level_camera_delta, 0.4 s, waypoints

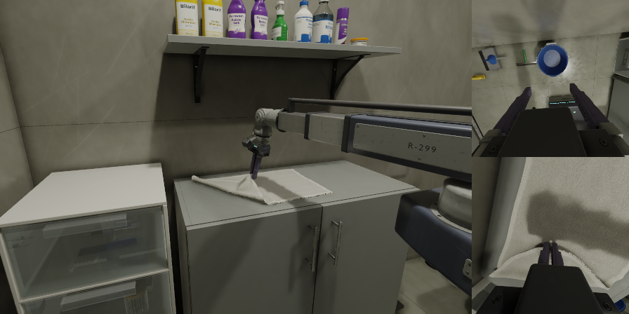R 68 338 939, -16 98 14, 64 21 -74, 4. L -184 342 -183, 0 100 0, -31 0 95, 80. Camera 1182, 0 27 96, 100 0 0

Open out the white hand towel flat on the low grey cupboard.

R400455414543477531496 L500500500
